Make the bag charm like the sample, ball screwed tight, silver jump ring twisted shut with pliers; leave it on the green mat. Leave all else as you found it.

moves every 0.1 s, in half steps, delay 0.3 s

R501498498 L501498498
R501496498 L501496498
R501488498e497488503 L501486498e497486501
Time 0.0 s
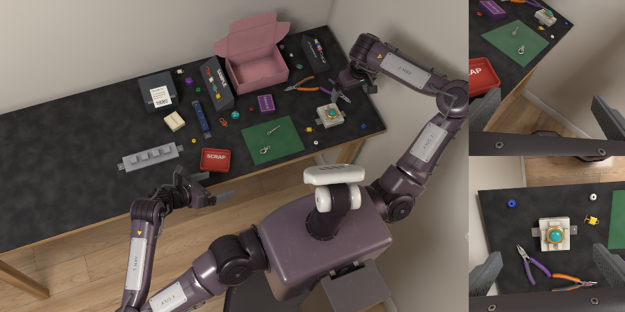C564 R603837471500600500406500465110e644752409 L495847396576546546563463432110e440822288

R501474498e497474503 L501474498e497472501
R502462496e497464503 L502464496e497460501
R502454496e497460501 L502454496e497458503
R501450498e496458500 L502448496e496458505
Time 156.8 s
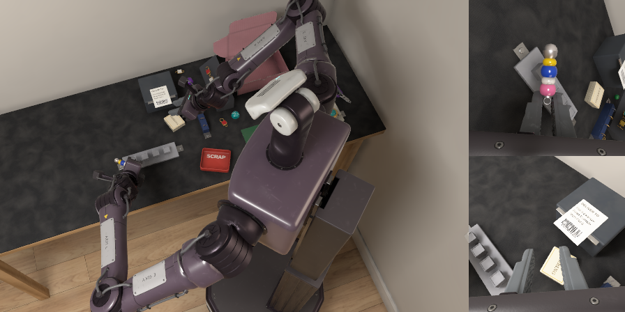C564 R455850466433571523532500595030e557760489 L424862418496574567534438571010e436791297

L495508491484476478500
L497506492484476478500
L498508490483476479500
L498508490485476480500
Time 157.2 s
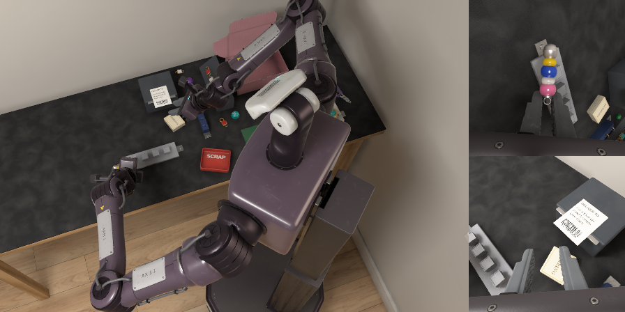C564 R455850466433571523532500595030e557760489 L422865416497582557508443582010e435792302

L497506492485476480500
L495508491485474480500
L495508491484470487500
L495508491485468494500
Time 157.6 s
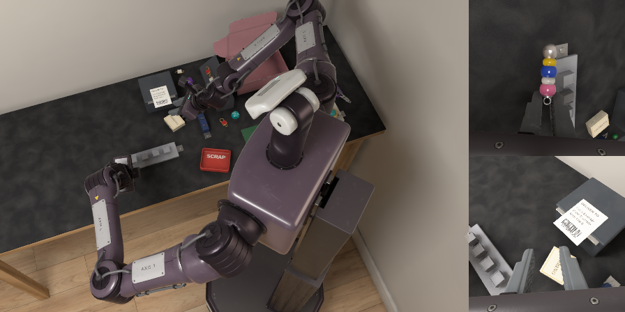C564 R455850466433571523532500595030e557760489 L422867414501589546483455588010e434793308

L493506491486468496500
L493506491485468495500
L493506491485468495500
L493506491486468496500
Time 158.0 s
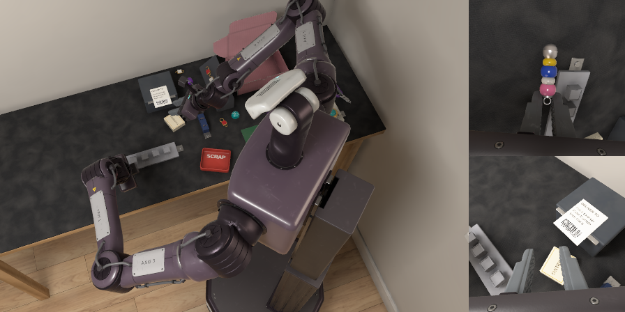C564 R455850466433571523532500595030e557760489 L420869413499594535456468584010e434794316

L493506491485466495500
L493506491485466495500
L496506489485468495500
L496508489485468495500
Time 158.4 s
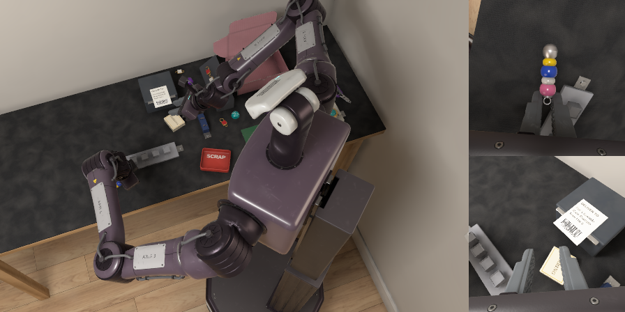C564 R455850466433571523532500595030e557760489 L418871411496597524438478575010e434794320

L495506491486468496500
L496506489486468496500
L497506488485468495500e502484546
L498506490485468495500e498474549
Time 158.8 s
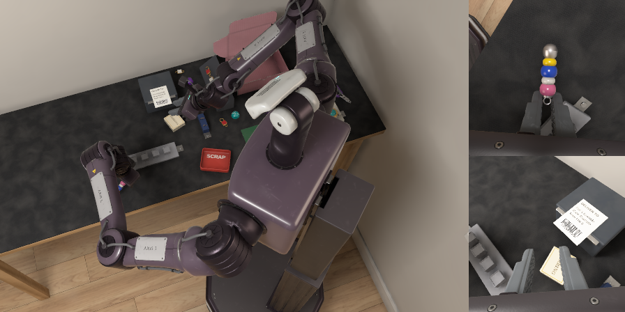C564 R455850466433571523532500595030e557760489 L417872410495599511420489558010e435794329

L497504492486470496500e500474546
L497508492488476497500
L499518493494484499500
L501530494498492499500
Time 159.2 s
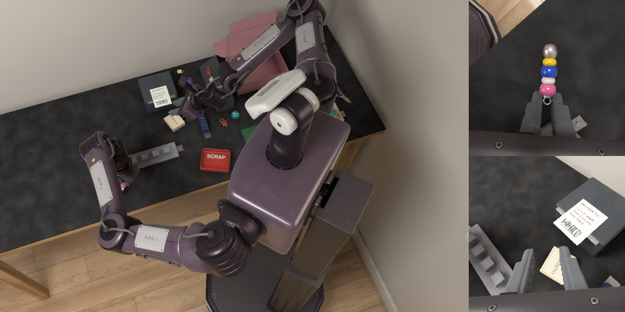C564 R455850466433571523532500595030e557760489 L416874408497600498406498535010e436790340

L501532494
L502524496500500500500
L501512498
hold
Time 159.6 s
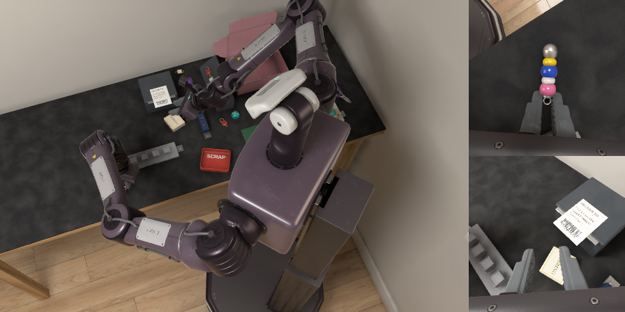C564 R455850466433571523532500595030e557760489 L415879407499600494404500527010e437790343

L502500496
hold
hold
hold
L502500496500500500519
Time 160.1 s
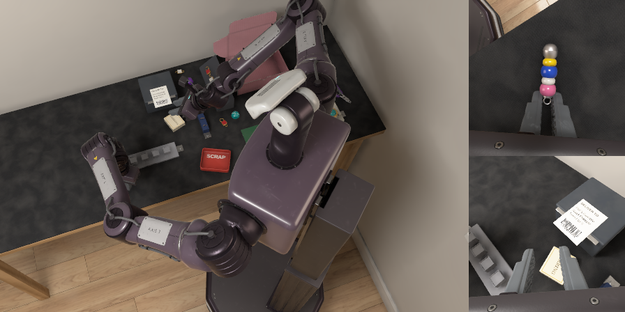C564 R455850466433571523532500595030e557760489 L415882407498600494404500528011e438791344

hold
hold
hold
hold
hold
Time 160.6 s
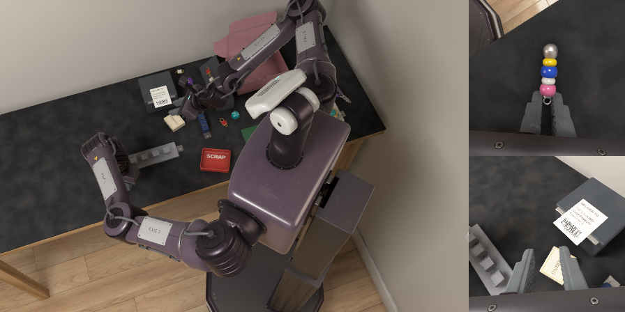C564 R455850466433571523532500595030e557760489 L415882407498600494404500528011e438791344

hold
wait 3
R527496507500498496540 L502472496e491484500
R557494518502494490540e565498496 L500450496502502501500e482470492
R582490527502492486540 L498452490505514504500e477472483
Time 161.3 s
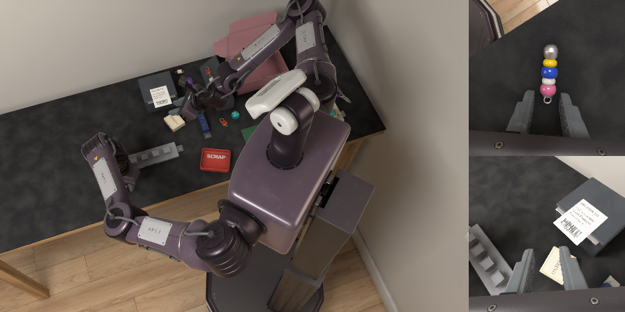C564 R455850466433571523532500595030e557760489 L415882407499600494404500528029e438791344

R596490531502490481540 L500470485505528509500e476474470
R599490534503488482540 L496480483506534511500e478476466
R599492534503488482532 L495484482507536509500e481480463
R599494534502490479500 L495488482505536509500e486488461
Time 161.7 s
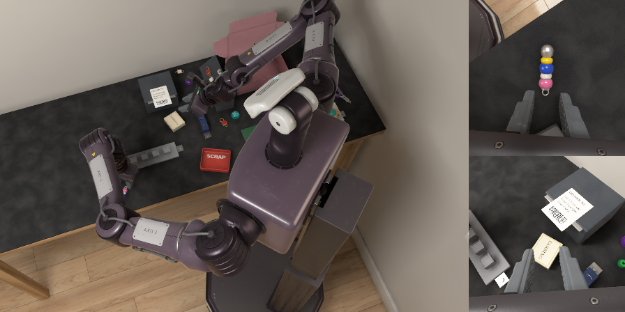C564 R466849470438575521529497596032e570759488 L415875407497600495405498532030e435787341

R599498534502490479500 L493486482507534509500
R600504535500488480500 L494486484507534509500
R602510536500488480500 L496486483506534511500
R602512536500488480500 L496484483505534513500
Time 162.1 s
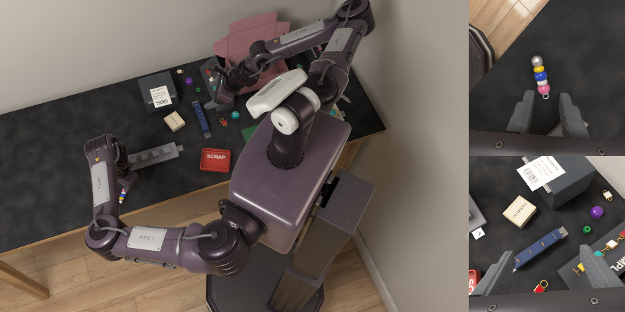C564 R491847479449584517518491598078e598758477 L413871403488599503420488559030e429782329

R600514535499488482500 L494484484503534512500
R599514534499488482500e533498464 L492486483501534513500
R600514535500488480500e524502469 L493486482502532516500
R600516535500488480500 L495486482501532518500e500496465
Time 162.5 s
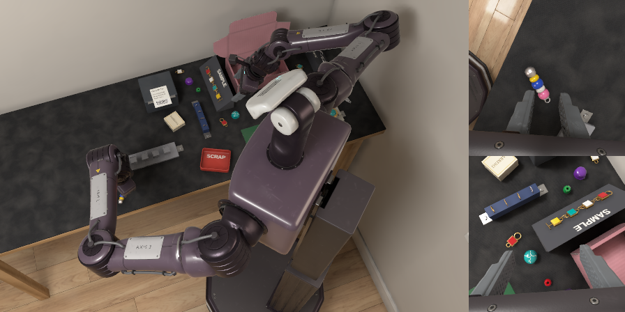C564 R513850487460591513507490599078e611757466 L412868400481597511440479577030e428780319

R600518535499488482500 L495484482499532517500
R599520534499488482500 L495484482499532517500
R597526533499486482500 L494484484499532517500
R595530532496486483500e498494504 L495486482499532517500
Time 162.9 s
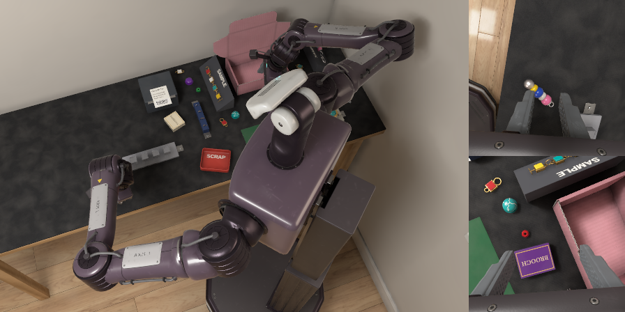C564 R536854496472596509496490599078e617756459 L411865396472594517464473589030e427778311

R595534532496488483500e497498507 L494484484502532516500
R594534530498488484500 L495484482502534516500
R588532529498488484500 L496484483499534517500
R578530525497490486500 L496486483498532519500
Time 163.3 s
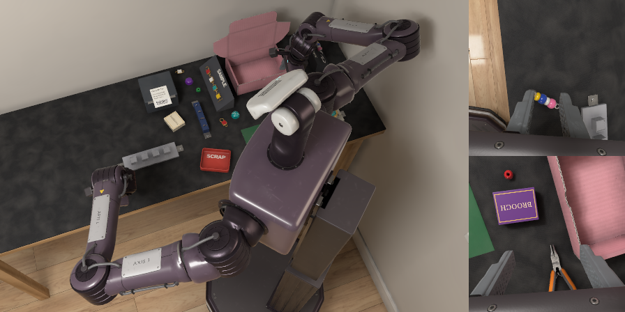C564 R558860504484599504485493599078e617754459 L409861393465591524491471595030e428774303

R568526523497492488500 L494484484498530519500
R557520518498494490500 L495484482496528520500
R545516513500494491500e490504513 L495484482494528524500
R525508507e495510507 L495484482496528524500
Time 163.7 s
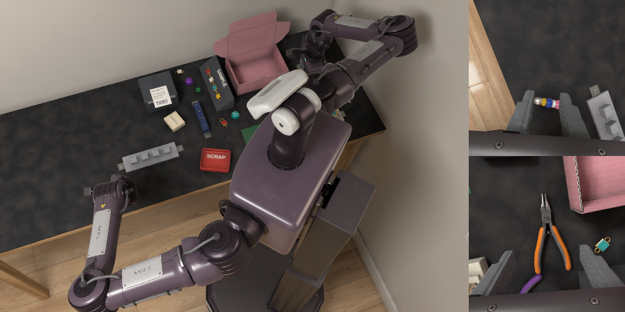C564 R574867510494600501477497597078e615752461 L408858390461586532516472595030e429772296

Re496504505 L495484482494528524500
L495484482494528524500
L496486483495526522500
L496488483496524520500
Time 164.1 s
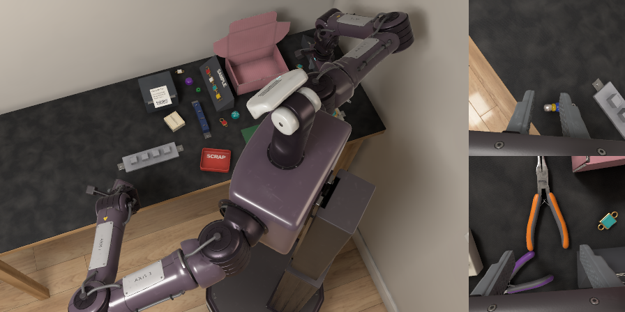C564 R584871514500600500472500596078e613753464 L407855387455580538541481589030e431769288

L497486488497522518500
L498488490498516514500
L500492491497512512500
L499496493
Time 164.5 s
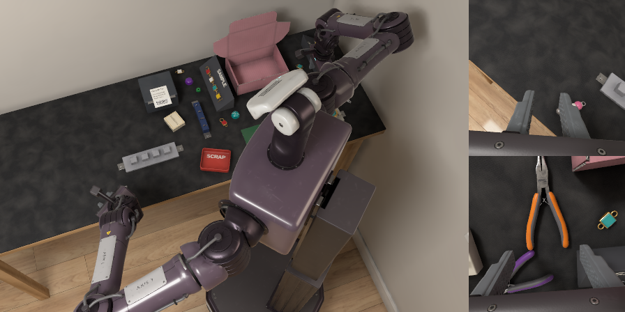C564 R584871514500600500473500596078e612753464 L406852383449574545562494578030e434766280

L500498496499502502500
hold
hold
hold
